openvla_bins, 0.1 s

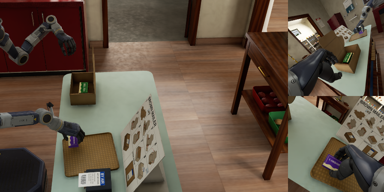R -353 209 1768, -4 69 73, 98 -13 17, 43, tips 15 15 124, 21 74 125, 4 73 125, -13 73 122, -27 70 109. L -481 -265 2206, 19 95 23, -68 -4 74, 36, tips 15 -21 125, 21 -72 125, 4 -72 125, -13 -72 121, -28 -75 109. Base. Camera 2054, 4 -80 -60

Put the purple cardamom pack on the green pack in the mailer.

130 110 138 128 131 130 76 128 128 128 128 128 128 128 128 128 128 128 128 128 128 128 128 128 128 128 128 128 95 128 128 128 128 128 128 128 128 128 128 128 128 128 128 128 128 128 128
